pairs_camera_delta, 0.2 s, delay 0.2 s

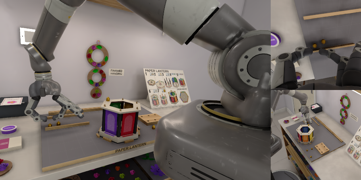R -362 127 662, 0 97 25, 94 -9 34, 18, tips 0 -22 158, 30 125 157, 0 19 160, -30 124 157. Base. Camera 351, 10 -97 -21

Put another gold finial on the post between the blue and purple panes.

position x=-2 y=+25 z=+6 rotation rx=+0.0 ry=+0.0 rz=-0.1 grip=-8 thumb thumb_x=+0 thumb_y=+3 thumb_z=+0 index index_x=+0 index_y=-2 index_z=+1 middle middle_x=+0 middle_y=-4 middle_z=-2 ring ring_x=+0 ring_y=-2 ring_z=+2
